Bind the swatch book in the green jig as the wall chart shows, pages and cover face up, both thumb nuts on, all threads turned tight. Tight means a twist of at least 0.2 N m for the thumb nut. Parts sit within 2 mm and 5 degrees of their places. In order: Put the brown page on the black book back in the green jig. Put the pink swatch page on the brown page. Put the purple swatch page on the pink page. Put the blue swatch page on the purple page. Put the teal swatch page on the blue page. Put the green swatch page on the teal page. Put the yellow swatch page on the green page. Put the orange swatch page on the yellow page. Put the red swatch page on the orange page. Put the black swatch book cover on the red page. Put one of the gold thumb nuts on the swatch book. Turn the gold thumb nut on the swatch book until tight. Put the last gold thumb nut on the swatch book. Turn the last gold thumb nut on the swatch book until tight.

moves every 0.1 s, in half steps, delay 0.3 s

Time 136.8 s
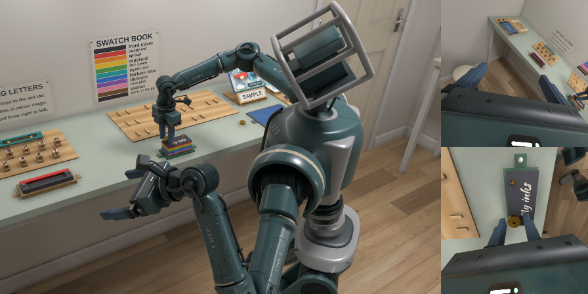C533 R464716597500600500570500429035e533637614 L453652438418547532527483595110e527686387

R499500503500394500500
R500500500498394501500
R500500500497396499500
R500500500500396500500e498504501
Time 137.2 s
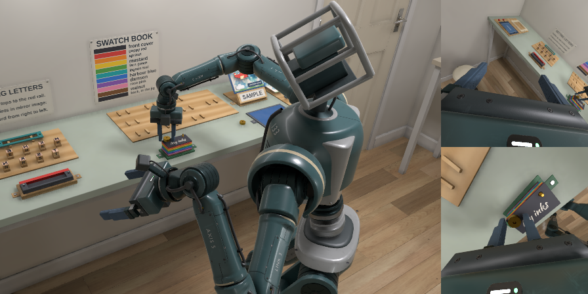C533 R464716597500600500600500508035e533640616 L452652438418547532527483595110e527686387

R499500498500394500500
R500500500498394501500
R500502500498396501500
R500500500500396500500
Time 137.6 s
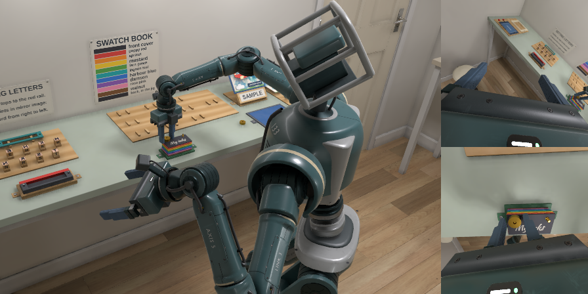C533 R463716597500600500563500578035e534643616 L452652438418547532527483595110e528686387

R500500500499396498500
R500500500497396499500
R500500500498396501500e501504502
R501500502498394501500
